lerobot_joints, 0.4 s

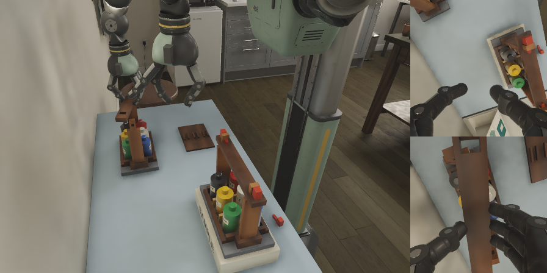R joints 104 12 -116 85 -68 17 -2, 561 -48 232, -2 1 -100, -97 25 2, 26, tips 0 -23 144, 23 21 147, 0 21 146, -23 21 146. L joints 125 52 -111 121 -84 21 128, 452 260 366, 1 -2 -100, -88 47 -2, 28, tips 0 23 145, 23 -98 133, 0 -22 146, -23 -100 131. Torso joints 834. Base. Camera 548 824 657, -22 -79 -57, -96 27 0
{"right_j1.pos": 104.5, "right_j2.pos": 11.8, "right_j3.pos": -115.7, "right_j4.pos": 85.1, "right_j5.pos": -68.1, "right_j6.pos": 17.2, "right_j7.pos": -2.0, "right_grip.pos": 21, "right_thumb_x.pos": 0.0, "right_thumb_y.pos": -23.2, "right_thumb_z.pos": 144.4, "right_index_x.pos": 23.0, "right_index_y.pos": 20.7, "right_index_z.pos": 146.8, "right_middle_x.pos": 0.0, "right_middle_y.pos": 20.7, "right_middle_z.pos": 146.4, "right_ring_x.pos": -23.0, "right_ring_y.pos": 20.6, "right_ring_z.pos": 146.0, "left_j1.pos": 124.9, "left_j2.pos": 52.3, "left_j3.pos": -111.4, "left_j4.pos": 121.3, "left_j5.pos": -83.8, "left_j6.pos": 21.0, "left_j7.pos": 128.5, "left_grip.pos": 22, "left_thumb_x.pos": 0.0, "left_thumb_y.pos": 23.4, "left_thumb_z.pos": 144.7, "left_index_x.pos": 23.0, "left_index_y.pos": -97.8, "left_index_z.pos": 133.5, "left_middle_x.pos": 0.0, "left_middle_y.pos": -21.9, "left_middle_z.pos": 146.4, "left_ring_x.pos": -23.0, "left_ring_y.pos": -100.2, "left_ring_z.pos": 131.3, "t1.pos": 833.7, "forward.pos": 0.0, "left.pos": 0.0, "turn_left.pos": 0.0}

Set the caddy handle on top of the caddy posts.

{"right_j1.pos": 105.1, "right_j2.pos": 10.4, "right_j3.pos": -117.9, "right_j4.pos": 84.1, "right_j5.pos": -66.9, "right_j6.pos": 19.0, "right_j7.pos": -13.9, "right_grip.pos": 9, "right_thumb_x.pos": 0.0, "right_thumb_y.pos": -2.1, "right_thumb_z.pos": 136.4, "right_index_x.pos": 23.0, "right_index_y.pos": 8.5, "right_index_z.pos": 142.8, "right_middle_x.pos": 0.0, "right_middle_y.pos": 8.0, "right_middle_z.pos": 142.4, "right_ring_x.pos": -23.0, "right_ring_y.pos": 8.0, "right_ring_z.pos": 141.4, "left_j1.pos": 124.9, "left_j2.pos": 52.3, "left_j3.pos": -111.4, "left_j4.pos": 121.4, "left_j5.pos": -83.8, "left_j6.pos": 20.9, "left_j7.pos": 128.5, "left_grip.pos": 22, "left_thumb_x.pos": 0.0, "left_thumb_y.pos": 23.5, "left_thumb_z.pos": 144.9, "left_index_x.pos": 23.0, "left_index_y.pos": -102.4, "left_index_z.pos": 129.0, "left_middle_x.pos": 0.0, "left_middle_y.pos": -21.5, "left_middle_z.pos": 146.1, "left_ring_x.pos": -23.0, "left_ring_y.pos": -103.8, "left_ring_z.pos": 127.7, "t1.pos": 833.7, "forward.pos": 0.1, "left.pos": -0.2, "turn_left.pos": 0.0}
